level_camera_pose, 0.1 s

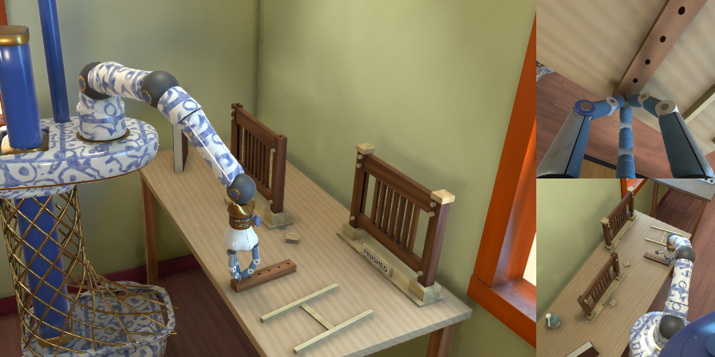R -43 887 1239, 0 100 -1, 55 0 -84, 6, tips 0 -11 146, 11 6 146, -9 5 146. Base. Camera 1635, 2 44 90, 100 -4 0
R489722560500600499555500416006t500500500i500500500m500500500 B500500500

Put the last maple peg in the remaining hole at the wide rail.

R490717562503600498555497416000t500515491i480489486m520489486
